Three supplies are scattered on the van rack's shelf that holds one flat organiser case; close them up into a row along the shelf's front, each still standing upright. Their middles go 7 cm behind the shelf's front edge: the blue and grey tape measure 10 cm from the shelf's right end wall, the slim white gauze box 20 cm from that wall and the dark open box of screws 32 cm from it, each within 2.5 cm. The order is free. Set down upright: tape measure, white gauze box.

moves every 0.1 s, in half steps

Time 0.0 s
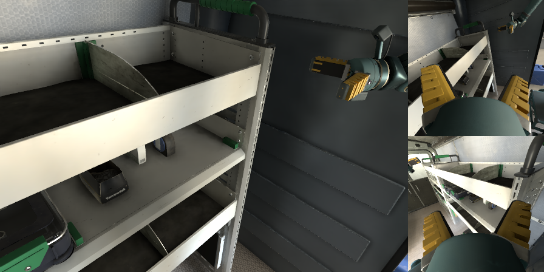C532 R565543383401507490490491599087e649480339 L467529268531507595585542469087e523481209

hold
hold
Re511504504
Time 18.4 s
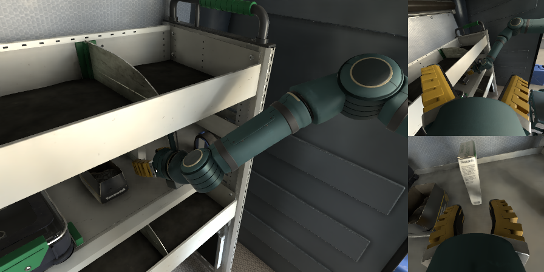C532 R471602381435541564570500572047e575540362 L467529268531507595585542469087e523482209

R473500527
R468502532
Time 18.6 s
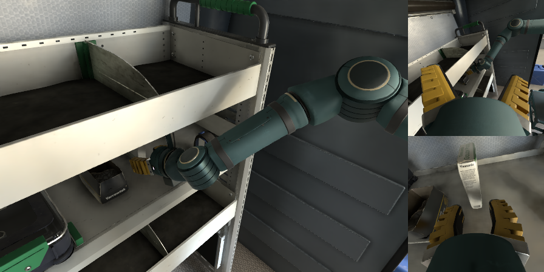C532 R468602384435541564570500572047e574542361 L467529268531507595585542469087e523482209

R470502531
R474504528
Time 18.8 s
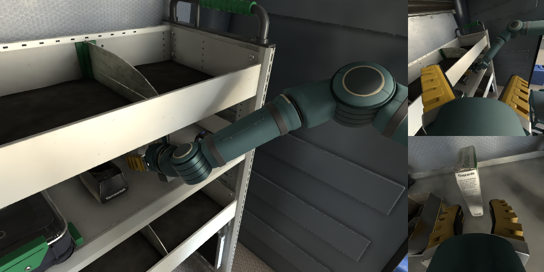C532 R465603387435541564570500572047e572544360 L467529268531507595585542469087e523482209

R477502524
R481502517
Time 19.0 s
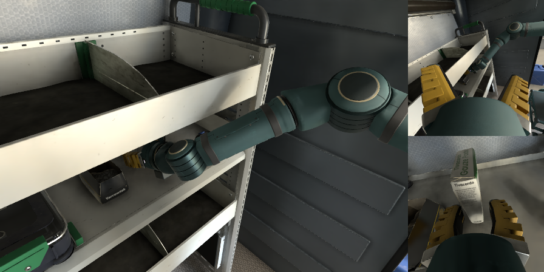C532 R462603390435541564570500571047e570546359 L467529268531507595585542469087e523482209

R488498511
R495500505
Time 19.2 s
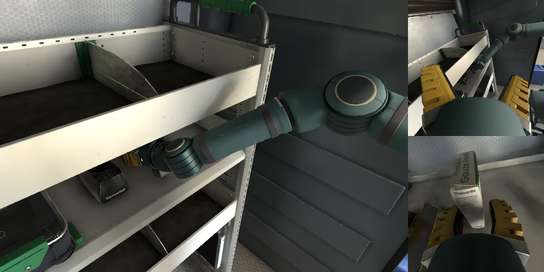C532 R461603391435541564570500572047e569547358 L467529268531507595585542469087e523482209

hold
hold
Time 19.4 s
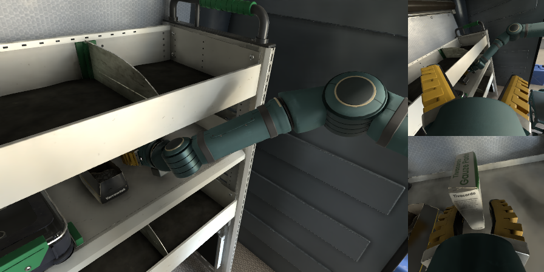C532 R460603391435541564570500572047e569547358 L467529268531507595585542469087e523482209

R500500500500500500474
hold
hold
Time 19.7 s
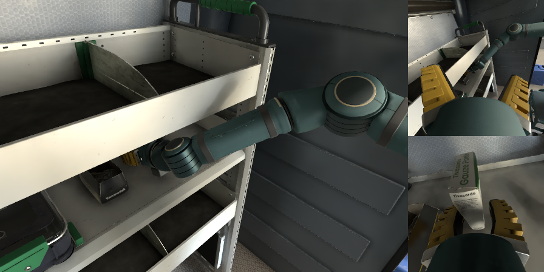C532 R460603391435541564570500572047e569547358 L467529268531507595585542469087e523482209

hold
hold
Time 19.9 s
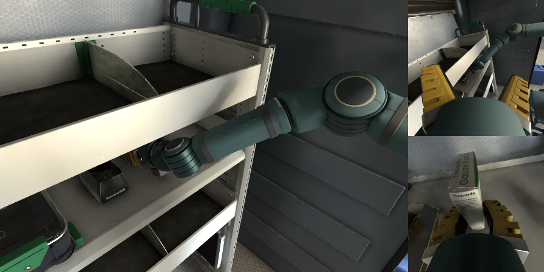C532 R460603391435541564570500572026e569547358 L467529268531507595585542469087e523482209

hold
hold
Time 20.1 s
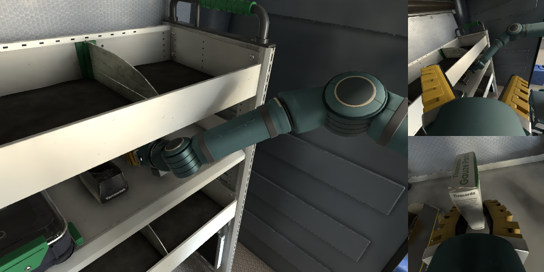C532 R460603391435541564570500572025e569547358 L467529268531507595585542469087e523482209

R500494500500500500495
R500488500
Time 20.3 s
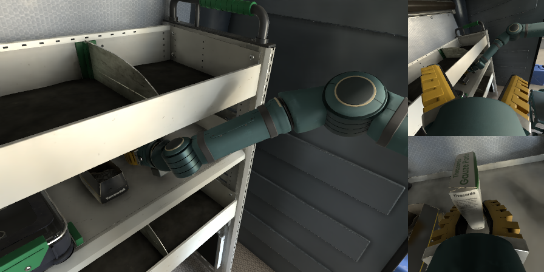C532 R460603391435541564570500572025e569547358 L467529268531507595585542469087e523482209

R500490500
R500496500
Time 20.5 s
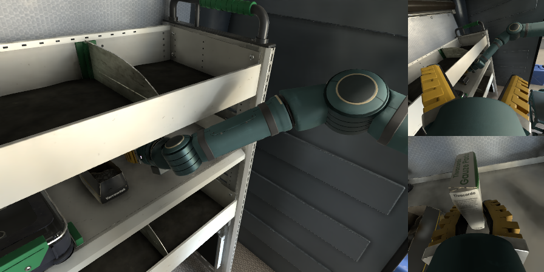C532 R460601391435541564570500572025e569546358 L467529268531507595585542469087e523482209

hold
hold
R517500494
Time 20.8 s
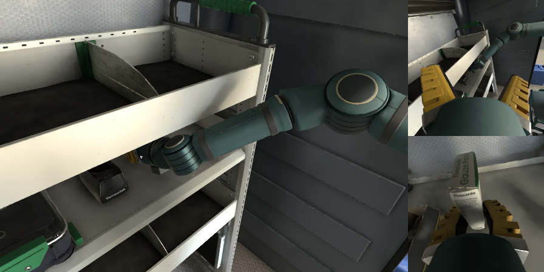C532 R460601391435541564570500572025e569546358 L467529268531507595585542469087e523482209

R534500488
R554498484500502500500
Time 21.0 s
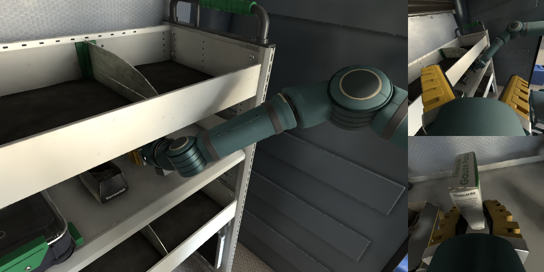C532 R463602390435541564570500572025e572544360 L467530268531507595585542469087e523482209

R567500477
R576500475
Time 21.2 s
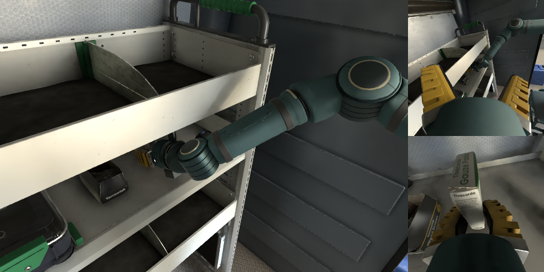C532 R471601387435541564570500571025e576541363 L467529268531507595585542469087e523482209

R576500475
R572500476e541466519
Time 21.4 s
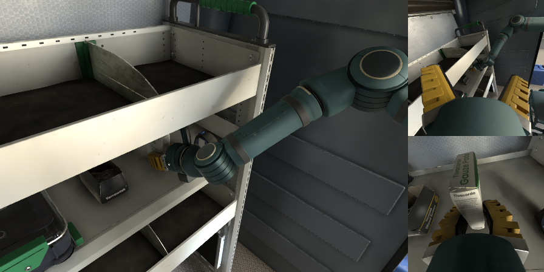C532 R479601385435541564570500571025e582537366 L467529268531507595585542469087e523482209

R567500477
R553502482
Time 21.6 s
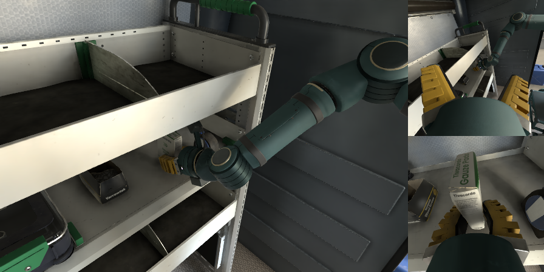C532 R487601382435541564570500571025e586534368 L467529268531507595585542469087e523482209

R538506487
R519508494
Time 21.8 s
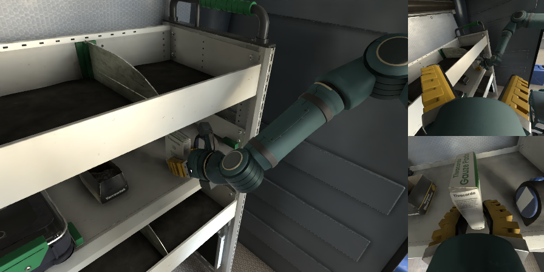C532 R491602380435541564570500571025e588533369 L467529268531507595585542469087e523482209

R506510499
hold
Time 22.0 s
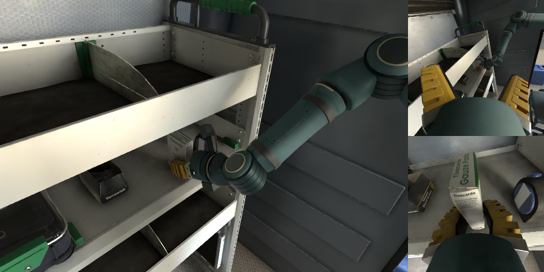C532 R492603380435541564570500571025e589533369 L467529268531507595585542469087e523482209

hold
hold
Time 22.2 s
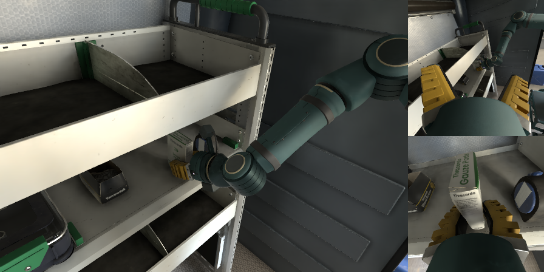C532 R492603380435541564570500571025e589533369 L467529268531507595585542469087e523482209

R500500500500500500521
hold
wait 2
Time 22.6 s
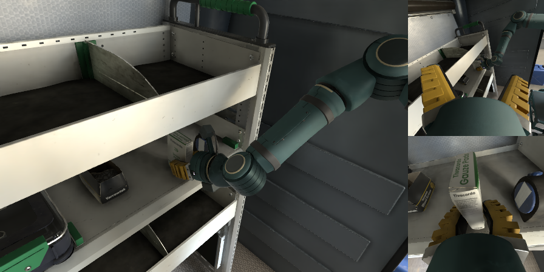C532 R492603380435541564570500571027e589533369 L467529268531507595585542469087e523482209

hold
hold
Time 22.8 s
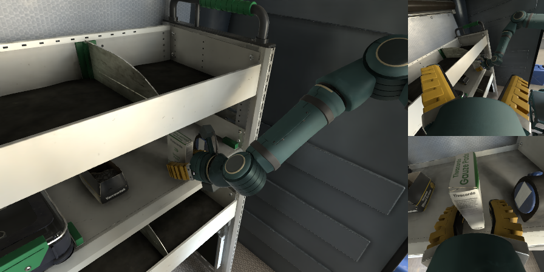C532 R492603380435541564570500571046e589533369 L467529268531507595585542469087e523482209

hold
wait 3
R518500482
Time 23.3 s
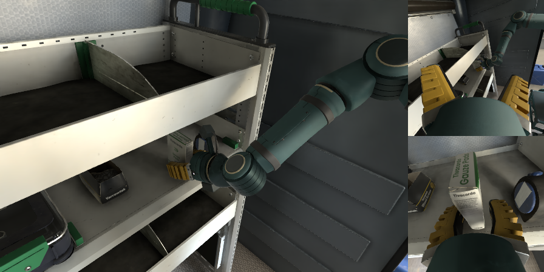C532 R492603380435541564570500571046e589533369 L467529268531507595585542469087e523482209

R536500461500500500540
R546500438500500500540
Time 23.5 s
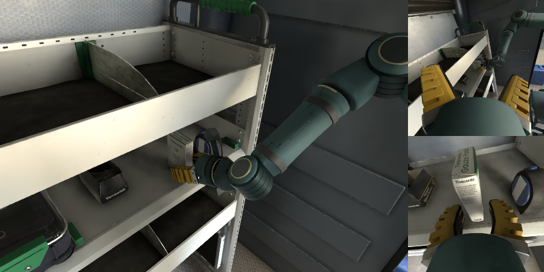C532 R496603376435541564570500571046e590532370 L467529268531507595585542469087e523482209

R540500421500500498540
R506500410500500498540
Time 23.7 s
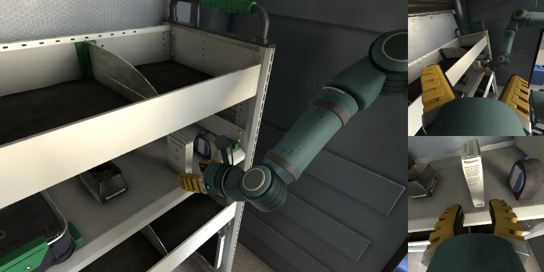C532 R500603368435541564570500571051e590531369 L467529268531507595585542469087e523482209

R467500409500500498536
R439502413498500498500
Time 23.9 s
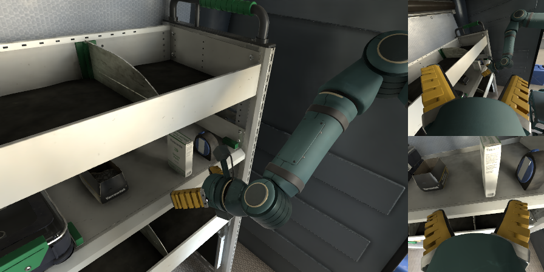C532 R497603358435542564570500571086e584532366 L467529268531507595585542469087e523482209

R427500422
R417498439
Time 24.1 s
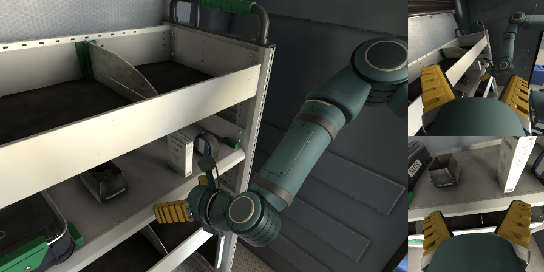C532 R490603350436542564570500571087e576534361 L467529268531507595585542469087e523482209

R408500457500498498500 L500500500
R403500489
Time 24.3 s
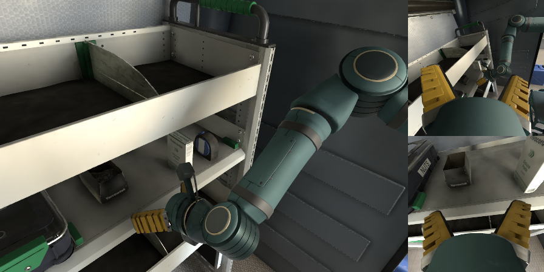C532 R480603345436543564570500571087e569537356 L467529268531507595585542469087e523482209

R405498517
R421498530498500500500
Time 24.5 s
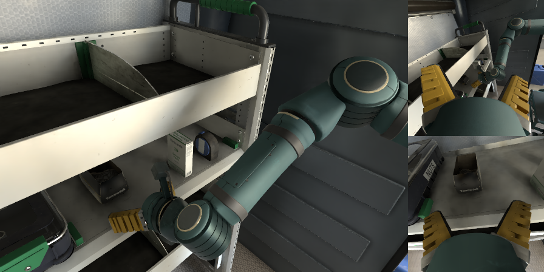C532 R469603346436543563570499571087e564540351 L467529268531507595585542469087e523482209

R443500527
R469498517
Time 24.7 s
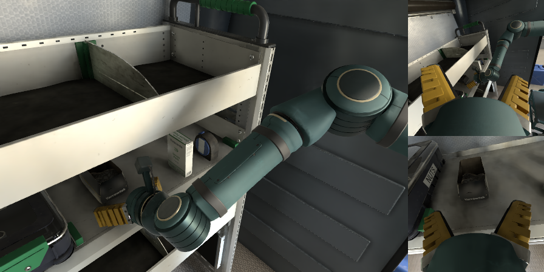C532 R463603349436544563570500571087e562543349 L467530268531507595585542469087e523482209

R491500506500498500500
hold
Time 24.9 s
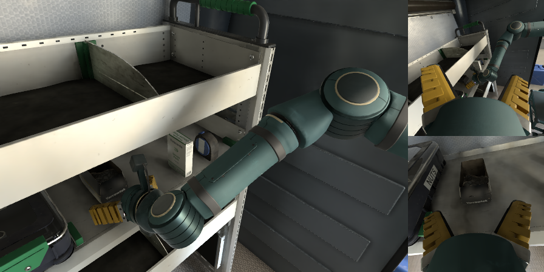C532 R461603350436544563570500571087e562543349 L467529268531507595585542469087e523482209

hold
hold
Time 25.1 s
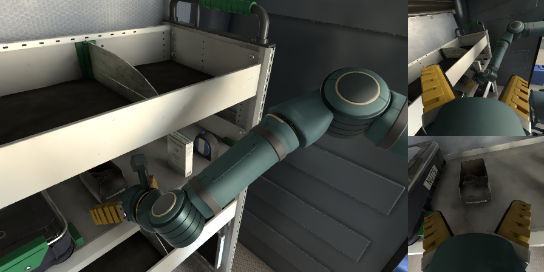C532 R461603350436544563570500572087e562543349 L467529268531507595585542469087e523482209

R487500515
R474500528
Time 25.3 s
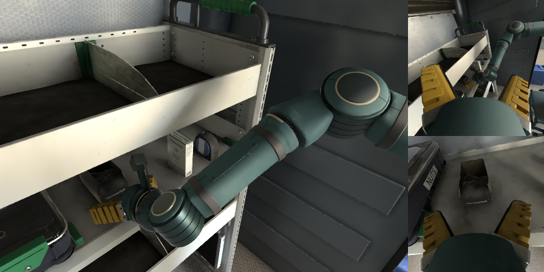C532 R460603351436544563570500572087e562544349 L467529268531507595585542469087e523482209

R469502534
R470502529
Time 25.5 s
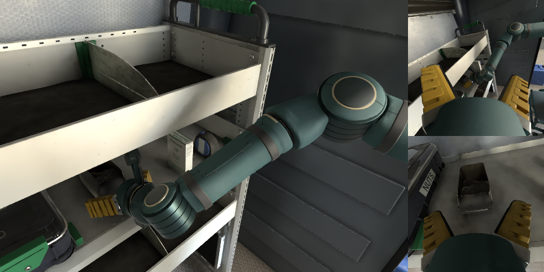C532 R457603355436544563570500572087e561545348 L467530268531507595585542469087e523482209

R470502529
R475502524
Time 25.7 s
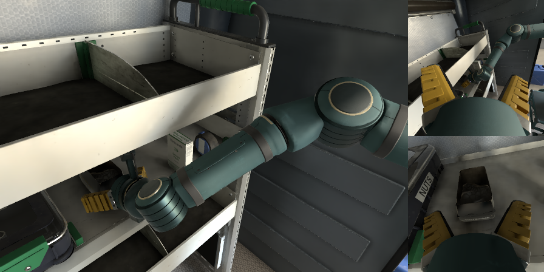C532 R454603358436544563570500572087e559547347 L467529268531507595585542469087e523482209

R481502517
R488498511
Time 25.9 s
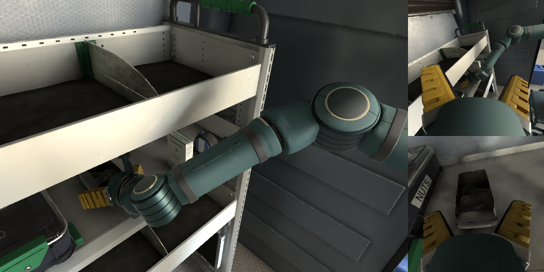C532 R451604360436544563570500572087e559549346 L467530268531507595585542469087e523482209

hold
hold
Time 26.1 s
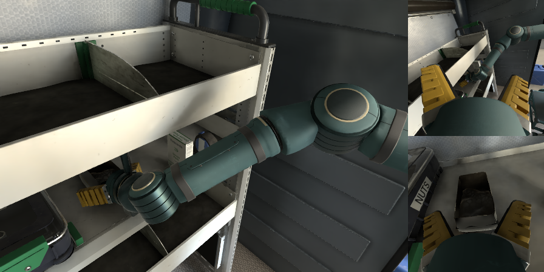C532 R451603361436544563570500572087e558549346 L467529268531507595585542469087e523482209

hold
R500500500500500500460
R500500500500500500460
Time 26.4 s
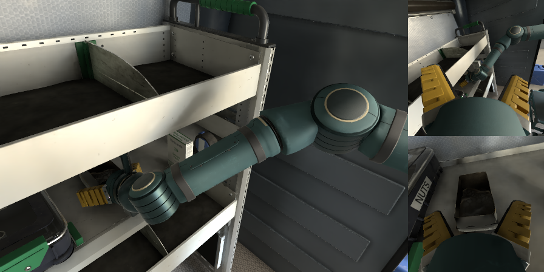C532 R451603361436544563570500572087e558549346 L467529268531507595585542469087e523482209

R500500500500500500460
hold
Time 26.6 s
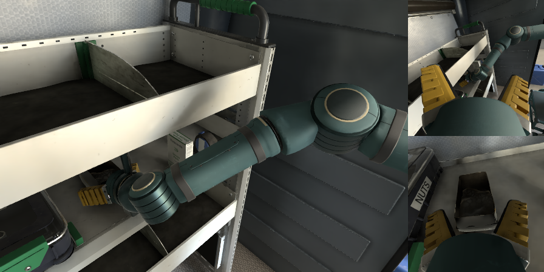C532 R451603361436544563570500572077e558549346 L467529268531507595585542469087e523482209

R500500500500500500462
R500500500
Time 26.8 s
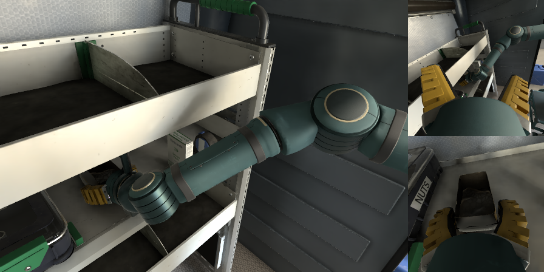C532 R451603361436544563570500572069e558549346 L467530268531507595585542469087e523482209

R500496500
R500490500
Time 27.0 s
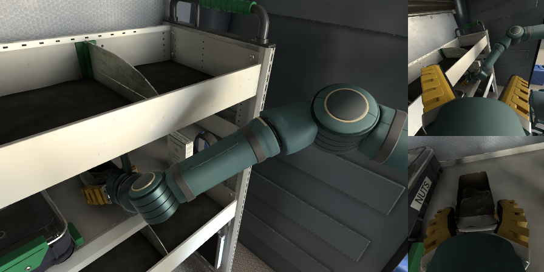C532 R451603361436544563570500572068e558549346 L467530268531507595585542469087e523482209

R500486500
hold
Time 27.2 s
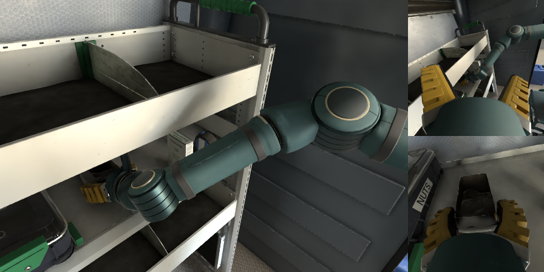C532 R451602361436544563570500572068e559548346 L467530268531507595585542469087e523482209

hold
hold
hold
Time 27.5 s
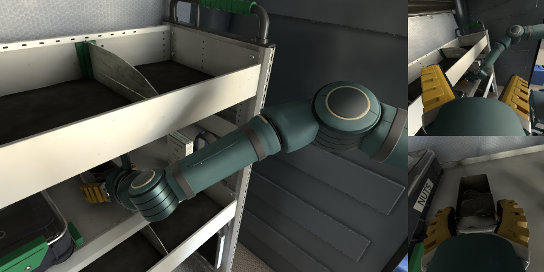C532 R451602361436544563570500572068e559548346 L467530268531507595585542469087e523482209

hold
R514498497
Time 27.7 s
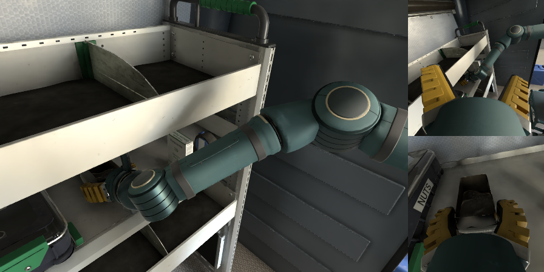C532 R451602361436544563570500572068e559548346 L467530268531507595585542469087e523482209

R527498494
R541498491
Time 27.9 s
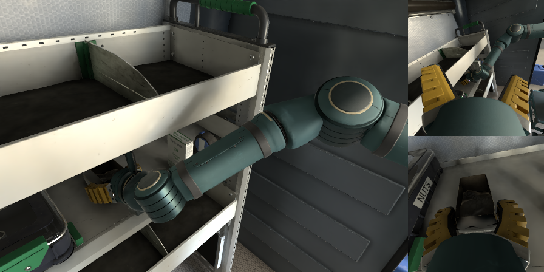C532 R454602360435544562569500572068e560546348 L467530268531507595585542469087e523482209

R553498488
R559498487500502500500
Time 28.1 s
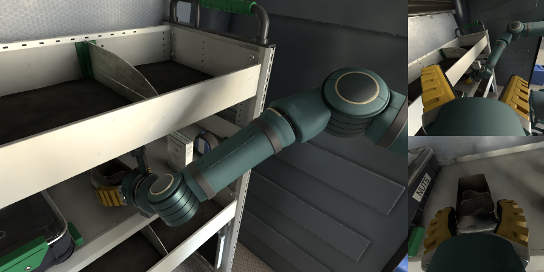C532 R460602359435543562569500572067e563544351 L467530268531507595585542469087e523482209

R557498487
R555498488500504500500
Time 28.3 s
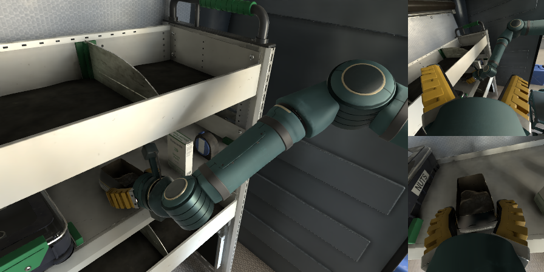C532 R466602357436543563570500572067e566541354 L467530268531507595585542469087e523482209

R551498489
R543500490
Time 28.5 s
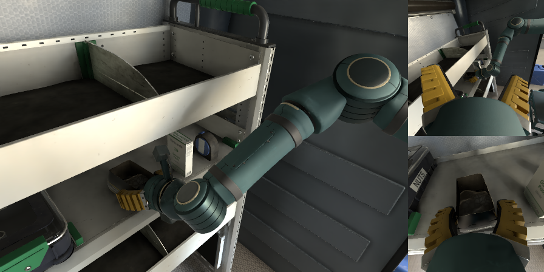C532 R472602356436543564571500571067e569539356 L467529268531507595585542469087e523482209

R529504493
R516502496
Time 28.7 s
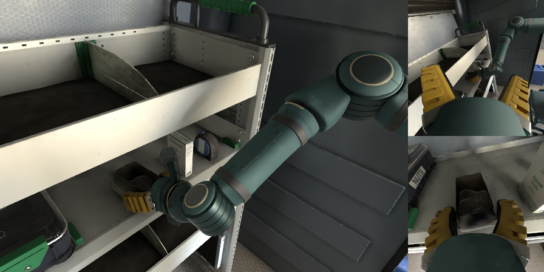C532 R474602355436543564571500571067e570538357 L467530268531507595585542469087e523482209

R506500499
hold
hold
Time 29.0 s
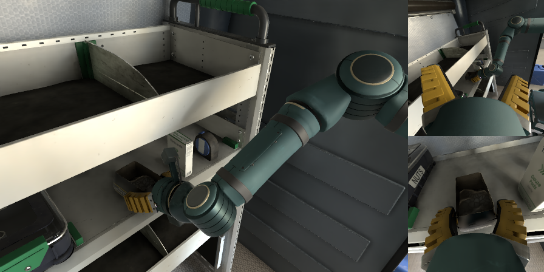C532 R475602355436543564571500571066e571538357 L467530268531507595585542469087e523482209

R500500500498500500511
hold
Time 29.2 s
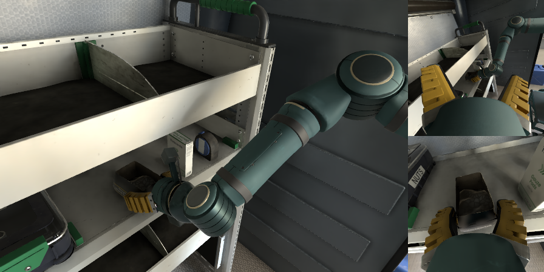C532 R475602355436543564571500571066e571538357 L467529268531507595585542469087e523482209

hold
hold
